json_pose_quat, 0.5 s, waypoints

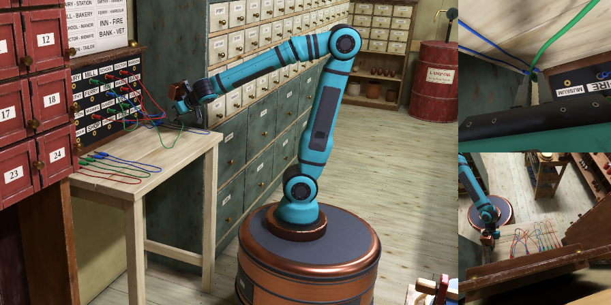R 602 88 66, 74 -19 -65, 25 97 0, 13. Camera -354 1794 678, 35 -86 -36, -92 -39 4
{"arm": {"position": [0.602, 0.088, 0.066], "rotation": [0.415, 0.113, 0.901, -0.054], "gripper": 0.013}}

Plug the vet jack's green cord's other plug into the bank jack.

{"arm": {"position": [0.649, 0.131, 0.186], "rotation": [0.422, 0.024, 0.906, -0.009], "gripper": 0.000}}
